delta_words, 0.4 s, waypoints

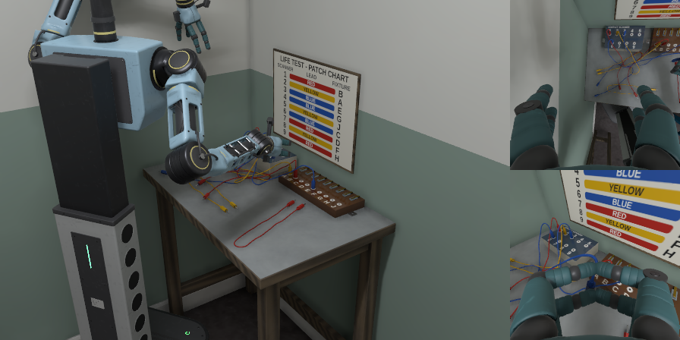R 64 680 1602, 30 43 85, 95 -2 -33, 0, tips 19 -4 109, 19 6 110, -19 5 106, -19 -4 106. L -220 354 1786, 9 96 27, 59 17 -79, 112, tips 19 66 131, 19 -66 131, -19 -66 131, -19 66 131. Base. Camera 853, -1 43 90, 100 2 0

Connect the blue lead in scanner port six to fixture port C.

R left 61 down 39 near 4 tipnear 28 ccw 15 tipleft 18t500513489i500481482m500488489r500512490 L right 0 B500500500
